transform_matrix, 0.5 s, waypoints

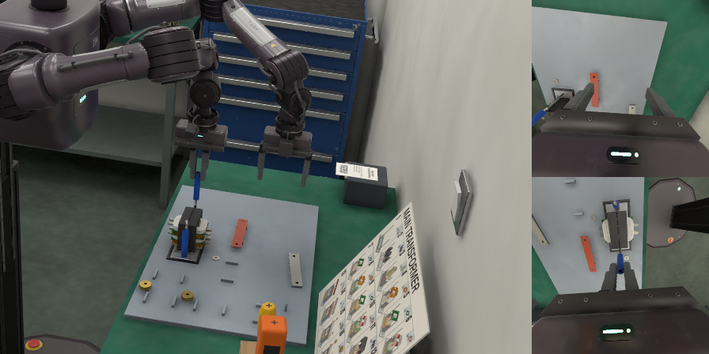R 381 59 173, 0 0 -100, -100 0 0, 13. L 571 157 147, 0 0 -100, 100 1 0, 95. Base. Camera 618 -1462 975, -5 89 -46, 99 11 12
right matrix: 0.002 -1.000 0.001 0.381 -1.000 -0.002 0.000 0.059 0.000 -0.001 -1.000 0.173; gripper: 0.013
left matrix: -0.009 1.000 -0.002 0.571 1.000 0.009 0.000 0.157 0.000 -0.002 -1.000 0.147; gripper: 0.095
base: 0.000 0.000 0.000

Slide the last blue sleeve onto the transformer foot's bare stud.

right matrix: 0.002 -1.000 0.000 0.381 -1.000 -0.002 0.000 0.058 0.000 0.000 -1.000 0.138; gripper: 0.008
left matrix: -0.009 1.000 -0.002 0.571 1.000 0.009 0.001 0.157 0.001 -0.002 -1.000 0.147
